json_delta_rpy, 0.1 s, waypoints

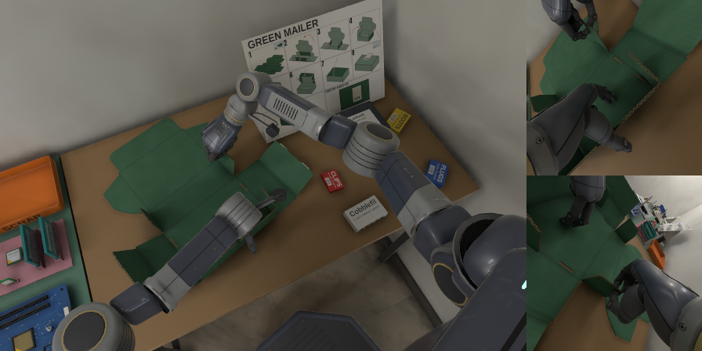R 660 -117 52, 19 1 -98, -6 100 0, 0, tips 18 37 106, 19 51 108, 7 44 69, -10 40 62, -21 39 55. L 449 -29 31, -31 5 -95, -94 16 32, 86, tips 16 9 124, 23 -91 126, 6 -93 125, -10 -40 64, -22 -39 58. Base. Camera 186 112 883, 37 -30 -88, -63 -77 -1

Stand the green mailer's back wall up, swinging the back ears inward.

{"right": {"position": {"x": -22.8, "y": -0.5, "z": 14.0}, "rotation": {"roll": 2.1, "pitch": -9.2, "yaw": -0.6}, "thumb": {"thumb_x": 3.1, "thumb_y": 22.7, "thumb_z": -15.7}, "index": {"index_x": 5.0, "index_y": -22.0, "index_z": -19.0}, "middle": {"middle_x": 0.0, "middle_y": 0.0, "middle_z": -2.9}, "ring": {"ring_x": 0.0, "ring_y": 0.0, "ring_z": -3.0}, "little": {"little_x": 0.1, "little_y": -0.1, "little_z": -2.4}}, "left": {"position": {"x": -0.6, "y": 2.5, "z": -6.4}, "rotation": {"roll": 0.3, "pitch": 1.4, "yaw": 0.1}, "grip": 0.95, "thumb": {"thumb_x": -1.3, "thumb_y": -1.4, "thumb_z": 0.6}, "index": {"index_x": 0.0, "index_y": -5.3, "index_z": -0.2}, "middle": {"middle_x": 0.1, "middle_y": -6.3, "middle_z": 0.8}, "ring": {"ring_x": -0.1, "ring_y": 0.0, "ring_z": -0.6}, "little": {"little_x": 0.3, "little_y": 0.0, "little_z": -0.4}}, "base": {"forward": -0.2, "left": 0.0, "turn_left": 0.0}}
